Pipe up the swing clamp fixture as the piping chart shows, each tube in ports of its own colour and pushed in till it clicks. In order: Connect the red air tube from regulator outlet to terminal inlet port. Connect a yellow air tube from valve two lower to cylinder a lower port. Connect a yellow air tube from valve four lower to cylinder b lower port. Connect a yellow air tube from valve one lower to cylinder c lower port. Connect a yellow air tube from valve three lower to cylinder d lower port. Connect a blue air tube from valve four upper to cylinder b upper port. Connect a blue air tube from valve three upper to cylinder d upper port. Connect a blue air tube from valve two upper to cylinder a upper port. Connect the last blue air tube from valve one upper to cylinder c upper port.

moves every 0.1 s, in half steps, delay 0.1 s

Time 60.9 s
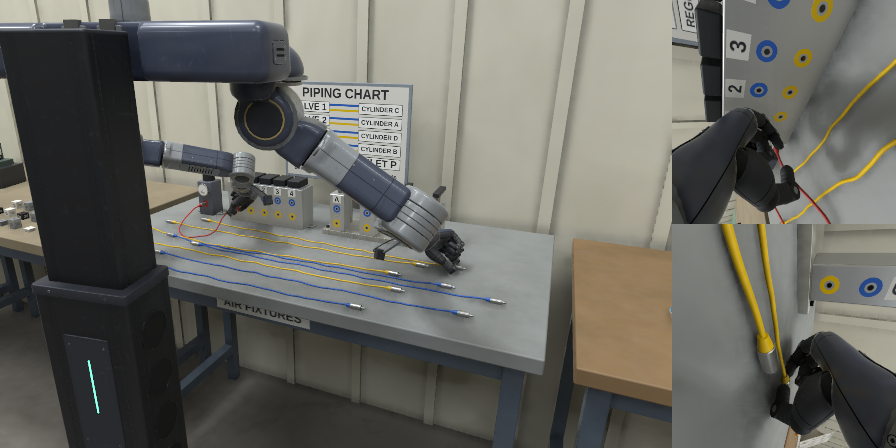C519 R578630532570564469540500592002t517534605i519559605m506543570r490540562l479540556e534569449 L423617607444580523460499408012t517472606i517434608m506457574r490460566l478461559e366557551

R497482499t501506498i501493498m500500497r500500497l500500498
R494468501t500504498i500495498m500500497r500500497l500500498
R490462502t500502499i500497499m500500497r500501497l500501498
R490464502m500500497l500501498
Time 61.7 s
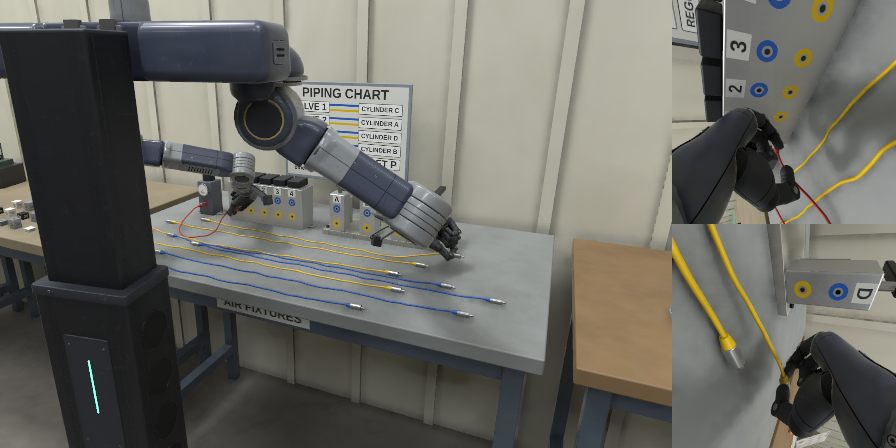C519 R576622533570565469540500592002t517534606i518558607m506544564r490541557l478541552e535566448 L423617607444580523460499408012t517472606i517434608m506457574r490460566l478461559e366557551

Rt501504499r499502499
hold
R506496495
R521496488e506488495
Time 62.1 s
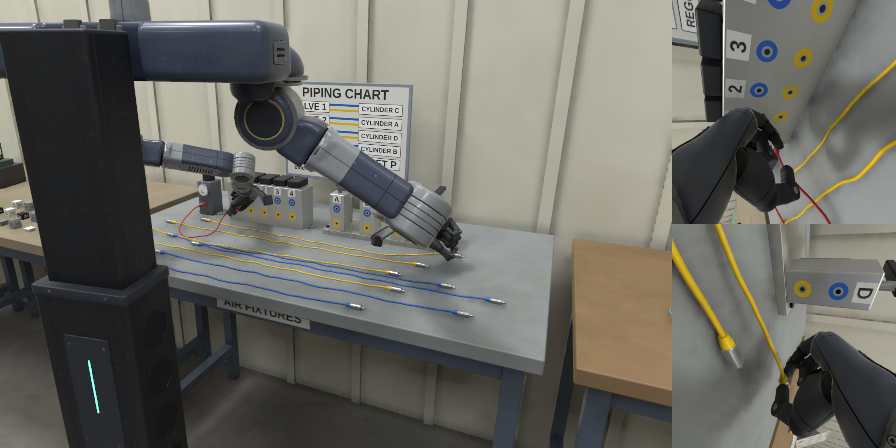C519 R577622533570564469540500592002t518534606i518558607m506544564r490543556l478542551e535566448 L423617607444580523460499408012t517472606i517434608m506457574r490460566l478461559e366557551

R540498477e507484486
R558500468e508482479
R567498464e507482477
R570496462e506482480
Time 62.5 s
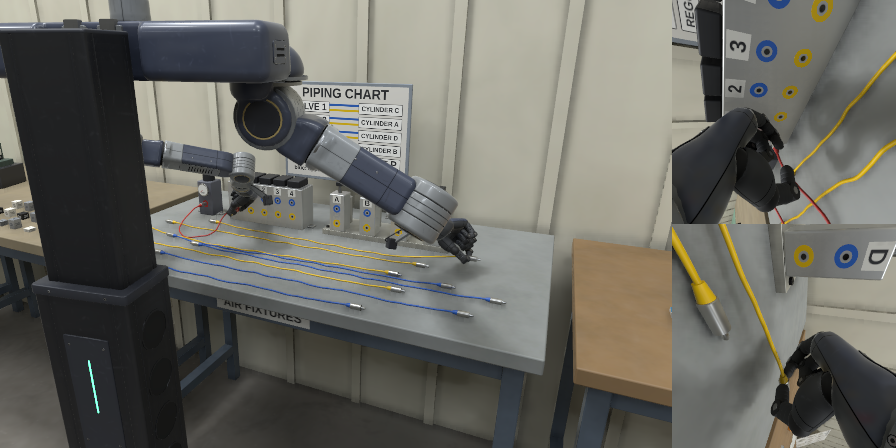C519 R589622526570564469540501592002t518534606i518558607m506544564r490543556l478542551e537562444 L423617607444580523460499408012t517472606i517434608m506457574r490460566l478461559e366558551

R570498462e506482484
R570498465e507482488
R561496466e507484492
R547496473e505488496
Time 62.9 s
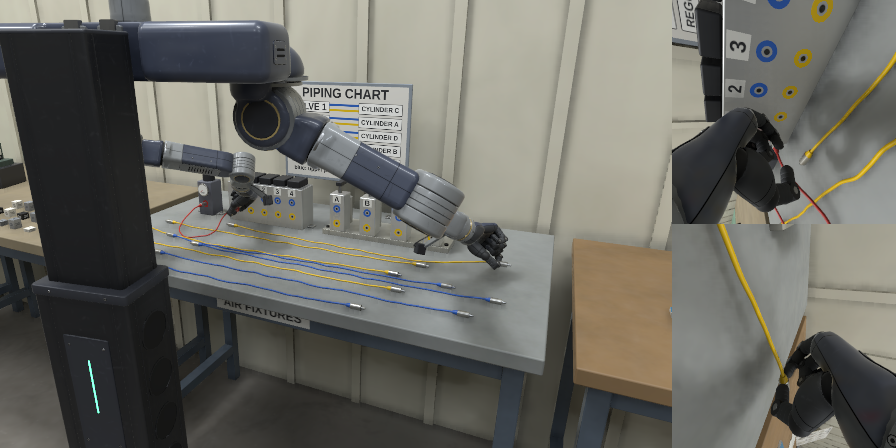C519 R604622519570564469540501592002t518534606i518558607m506544564r490543556l478542551e538558440 L423617607444580523460499408012t517472606i517434608m506457574r490460566l478461559e366558551

R528498484e502492499
R510496493
hold
hold
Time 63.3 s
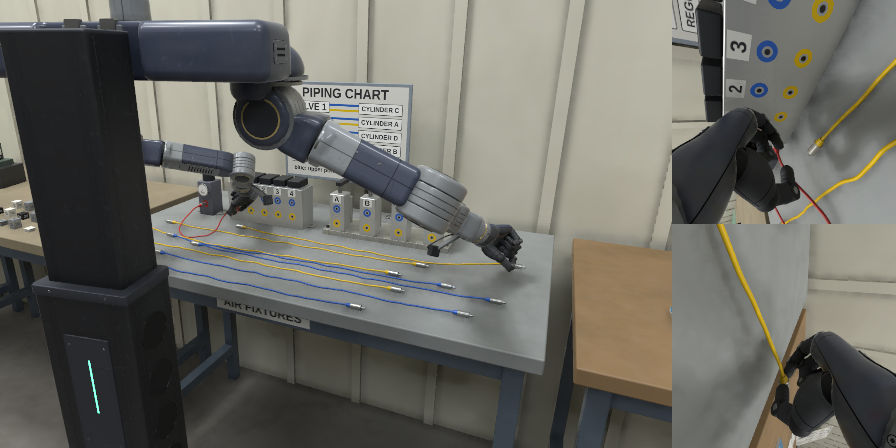C519 R608621517570564469540500592002t518534606i518558607m506544564r490543556l478542551e538557440 L423617607444580523460499408012t517472606i517434608m506457574r490460566l478461559e366557551

hold
L502506499502504504500
L504514498506510508500
L506524499508518512500
Rt500504498i501495498 L507530501510522515500
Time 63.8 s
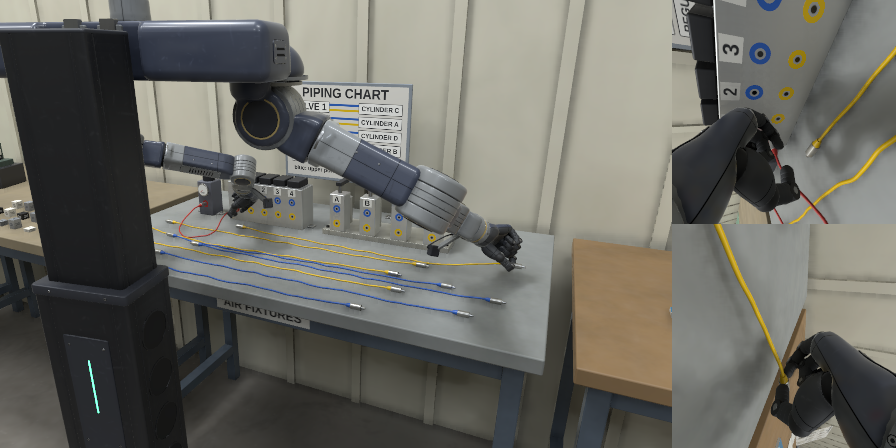C519 R608621517570564469540500592002t518534606i518558607m506544564r490543556l478542551e538557440 L424620607442577529455500410012t517472606i517434608m506457574r490460566l478461559e368558551

L506534499510522517500e517506499
L505534497511518515500e521506499
L504530498510510511500
L499524498505502506500
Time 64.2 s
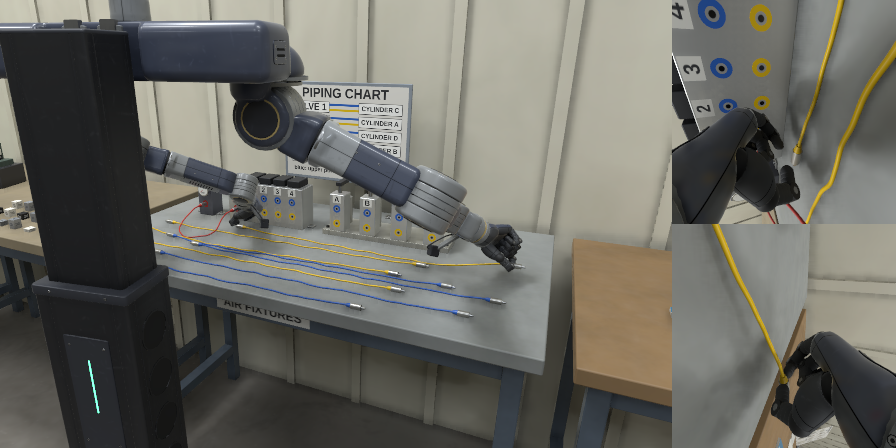C519 R608621517570564469540500592002t517534606i518558607m506544564r490543556l478542551e538557440 L426627608439567543443500418012t517472606i517434608m506457574r490460566l478461559e371560550

L497516499502500504500
L497510499
hold
Lt500501500i500501500
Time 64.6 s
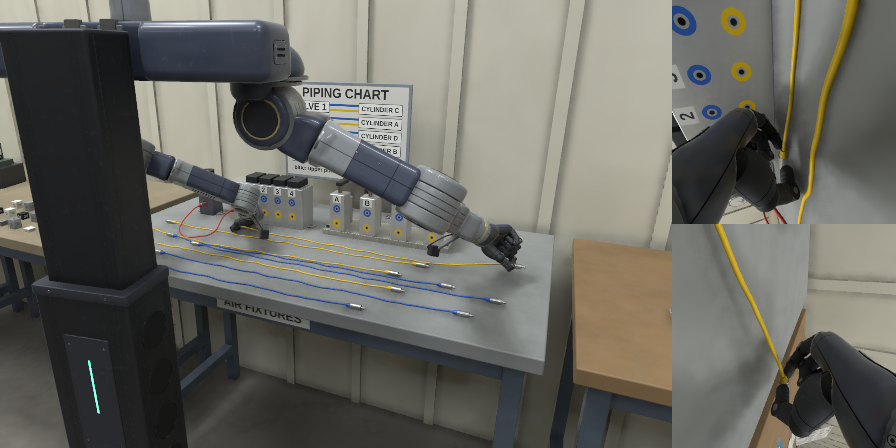C519 R608621517570564469540500592002t517534606i519558607m506544564r490543556l478542551e538557440 L426630608437564544443500418012t517472606i517434608m506457574r490460566l478461559e373561549

Lt501498499i501505498m500500498r500500499l501500499
Lt501494498i501508497m500500497r500500497l501500497
Lt501491497i501509496m500500497
L497494499t501492498i501507498m500500497r500500497l501500497
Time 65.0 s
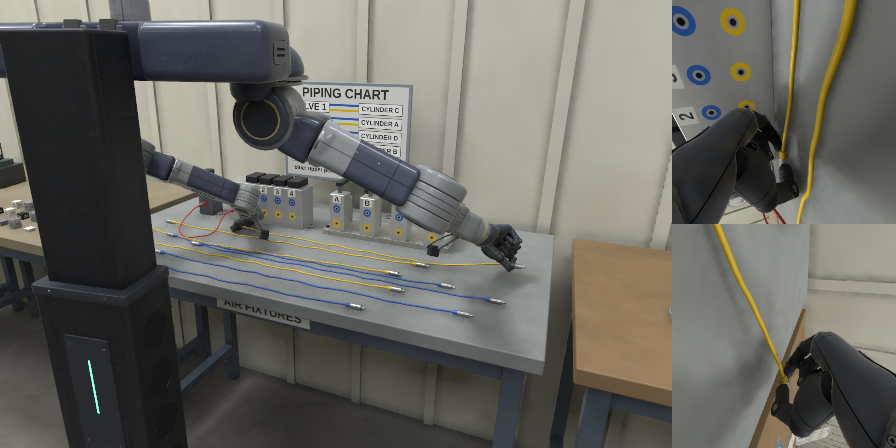C519 R608622517570564469540500592002t517534606i519558607m506544564r490543556l478542551e538557440 L426630608437565544443500418003t517467604i519440605m506457571r490460564l479460557e373561549

L497486499t501494499i501505499m500500497r500500497
L501474497t500498499i500503500m500500497l500500498
L504466494t500499500i500501501m500500497r500500497l500500498
L504464494t500498499i500503500m500500497l500500498
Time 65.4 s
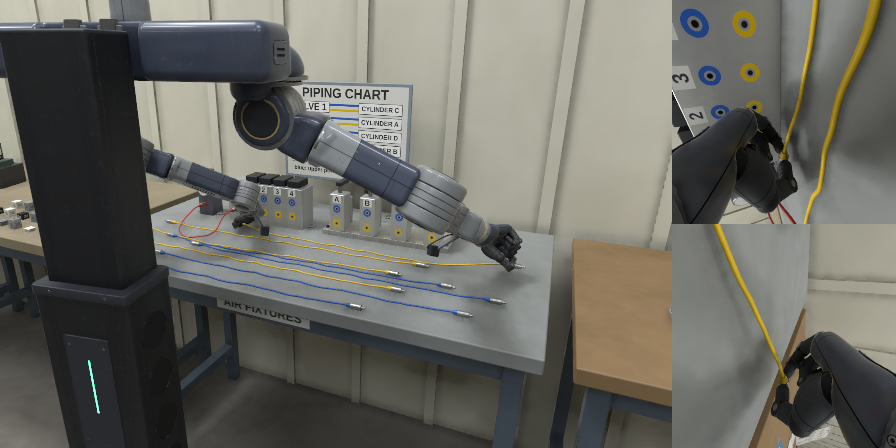C519 R608621517570564469540500592002t517534606i519558607m506544564r490543556l478542551e538557440 L427625608437565544443500418002t518466605i518441606m506457568r490460561l479460554e372560550

L505470496t500497499m500500497r500499497l500499498
L503482496i500504499
Lt500496499m500499498l500499499
Li501504499r500499499l500499499
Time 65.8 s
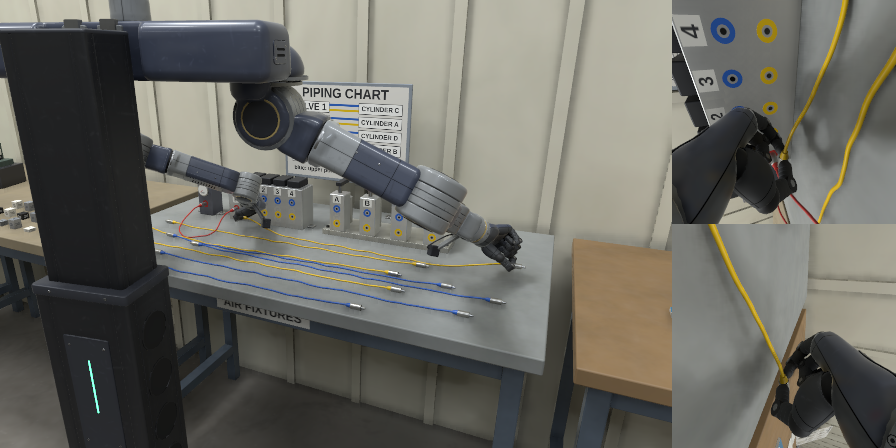C519 R608621517570564469540500592002t517534606i519558607m506544564r490543556l478542551e538557440 L427621607437565544443500418002t517466606i518442607m507456565r490459558l479459552e372558551

Li501504498
R496498497 L496498497r499499499
R493494490 L494494487
R488488479 L488488475
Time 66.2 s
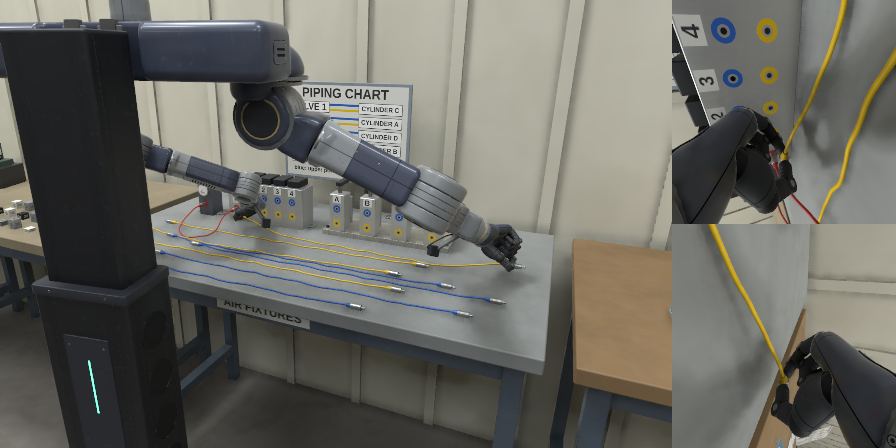C519 R608621516570565469540500592002t517534606i519558607m506544564r490543556l478542551e538557439 L427621606437565544443500418002t517466606i519442607m506456564r490458557l478459552e371558551

R481476465 L478478458e475492503
R475468452 L470470441e464490504
R469462439 L462462425t501495498i501505498r500499500e458494500
R465460430t500505498i501495497 L458458416t501494497r500499499e456496496
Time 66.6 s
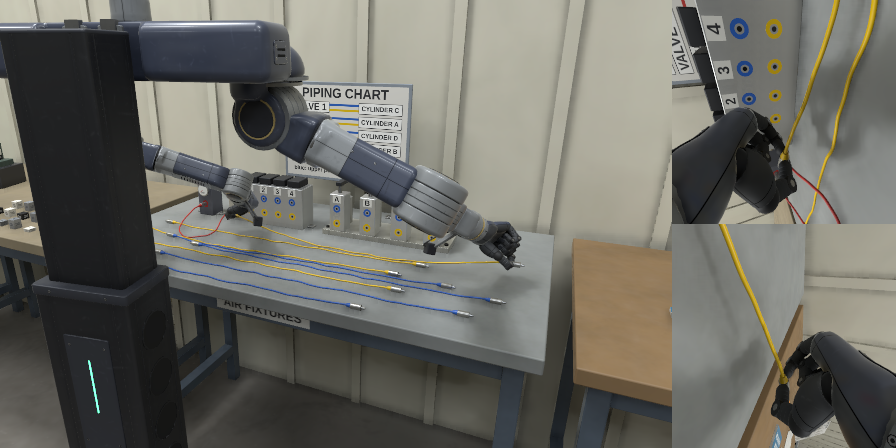C519 R603615507570564469540500592002t517534606i519558607m506544564r490543556l478542551e535554427 L421615594438565544442500418002t517466606i519442607m506456564r490458557l478459552e363557551

R464458429i501494496e478458431 L456456412t501493497i501506497m500499499e463496496
R464458433500500500500t500507497i501493496m500501499e503402450 L458458412t501492496i501507496l500500499e467496496
R463462445500496500500i501492495e520364477 L463462422500502500500t501491496i501508496e471496496
R461468461500492500500t501509496i502491495e516370497 L471470439500506500500i501509495e474494497
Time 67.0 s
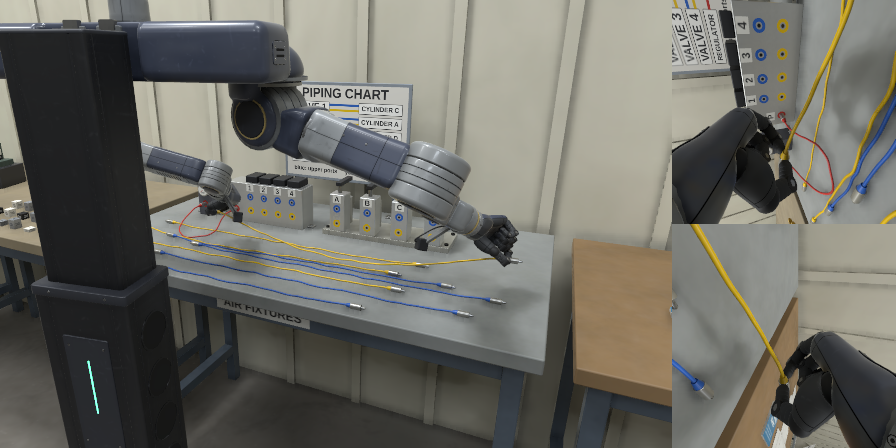C519 R595607493571564471538500592002t517534606i518558607m506545563r490543556l478542551e534536415 L413606576439565545441501419002t518466606i519442607m506455563r490457556l478459551e354556550

R455480490500486500500e509414505 L482480462498512501500t501490495
R451488519498478501500e505454506 L492490484497518499500
R449498546498472501500t500507496i501492495r500500499l500500499e508488512 L505500506496526497500t501492496i502508496
R444504564500468500500t500504498i501495497e511506515 L514506520497530495500t500495497i501505497
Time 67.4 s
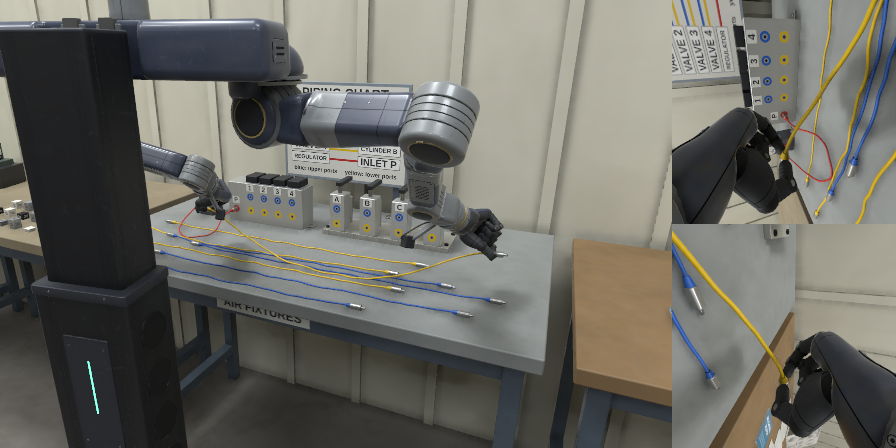C519 R585604496575564482523500597002t517534606i519558607m506545563r490543556l478542551e535524416 L412604572446566552431500428002t518466606i518442607m506455563r490457556l478459551e348552550

R438504569500466500500e512510516 L516506524497530495500t500495498i501504498
R433498565500466500500i501496498l501500501e511508519 L514500520497530495500t501494497i501505497
R423494557501466502500m500500501r500500501e509500514 L510494513497528495500t501493497i501506497
R417486549500470500500e508498516 L509488509498526496500t501494497i501505497
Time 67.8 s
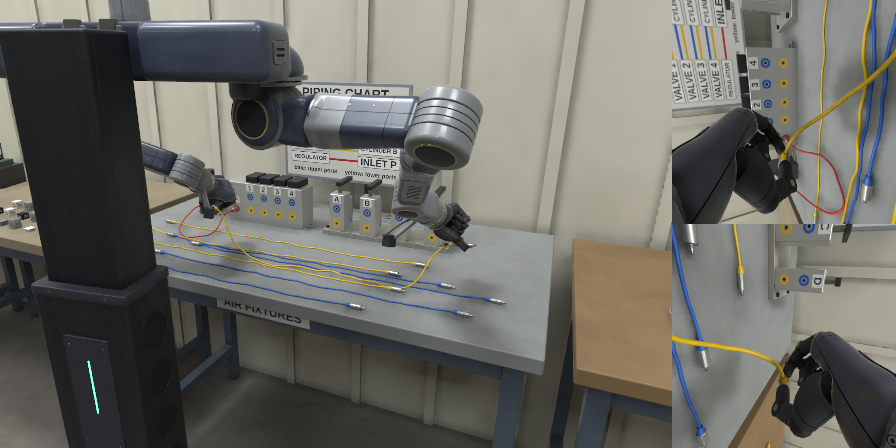C519 R571605512576565501498500600002t517534606i519558607m506545563r490543556l478542551e537525420 L416604577461569561416502445002t518466606i519442607m506455563r490457556l478459551e340546549

R411482545502472499500e510498515 L508484507500526496500t500496498i500504498
R407482542502472499500e510498522 L509482505500526496500
R405480538500474500500 L508480503500524496500l501500501
R406480540500474500500 L509480505500524496500
